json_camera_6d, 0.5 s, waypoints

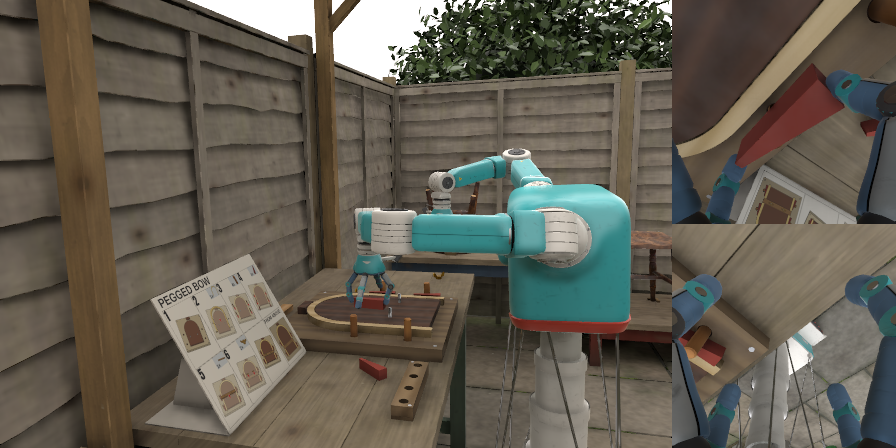R 360 71 1848, 3 99 16, 96 1 -28, 102, tips 0 -58 123, 57 0 123, 0 58 123, -58 0 123. L 91 202 1451, 3 99 16, 93 2 -36, 80, tips 0 43 122, 97 0 107, 0 -50 123, -97 0 107. Base. Camera 557, -4 -99 -15
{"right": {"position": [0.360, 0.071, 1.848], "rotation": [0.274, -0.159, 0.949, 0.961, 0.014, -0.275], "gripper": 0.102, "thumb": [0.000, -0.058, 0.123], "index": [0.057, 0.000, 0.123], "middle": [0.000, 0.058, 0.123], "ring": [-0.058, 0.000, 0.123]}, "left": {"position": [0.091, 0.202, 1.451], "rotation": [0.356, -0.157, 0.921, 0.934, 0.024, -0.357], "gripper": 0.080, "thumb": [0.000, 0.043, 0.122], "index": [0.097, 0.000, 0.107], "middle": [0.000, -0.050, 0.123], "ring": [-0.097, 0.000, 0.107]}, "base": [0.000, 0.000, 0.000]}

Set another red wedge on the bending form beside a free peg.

{"right": {"position": [0.360, 0.071, 1.848], "rotation": [0.274, -0.159, 0.949, 0.961, 0.013, -0.275], "gripper": 0.103, "thumb": [0.000, -0.058, 0.123], "index": [0.057, 0.000, 0.123], "middle": [0.000, 0.058, 0.123], "ring": [-0.057, 0.000, 0.123]}, "left": {"position": [0.093, 0.237, 1.457], "rotation": [0.363, -0.157, 0.919, 0.931, 0.024, -0.364], "gripper": 0.065, "thumb": [0.000, 0.032, 0.120], "index": [0.097, 0.000, 0.107], "middle": [0.000, -0.032, 0.121], "ring": [-0.097, 0.000, 0.107]}, "base": [0.000, 0.000, 0.000]}
